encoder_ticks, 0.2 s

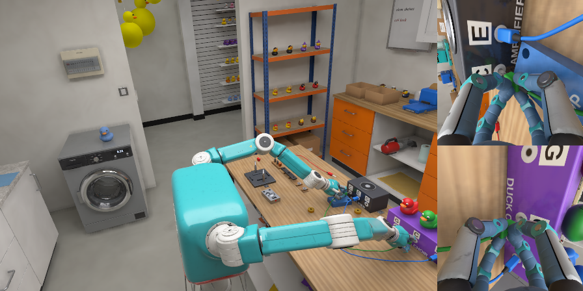R joints 98 39 -123 61 -114 16 -64, 752 -242 49, 78 12 -62, 54 -63 56, 4, tips 0 -13 122, 6 0 118, 0 4 117, -17 0 123. L joints 103 25 -123 67 -132 38 -21, 722 121 48, 83 1 -56, -33 -79 -51, 3, tips 0 15 122, 7 0 117, 0 -2 116, -16 0 122. Torso joints 418. Base. Camera -81 -905 927, 16 89 -43, 97 -22 -9
3163,2493,651,2746,756,2226,1318,4,0,-13,122,6,0,118,0,4,117,-17,0,123,3219,2330,654,2812,548,2476,1804,3,0,15,122,7,0,117,0,-2,116,-16,0,122,418,0,0,2048

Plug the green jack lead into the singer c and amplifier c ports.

3155,2475,648,2705,836,2216,1242,0,-3,2,113,-15,0,102,0,-14,103,17,9,98,3212,2320,653,2781,566,2462,1782,0,-1,-3,111,-12,0,103,0,14,103,17,-1,95,418,0,0,2048
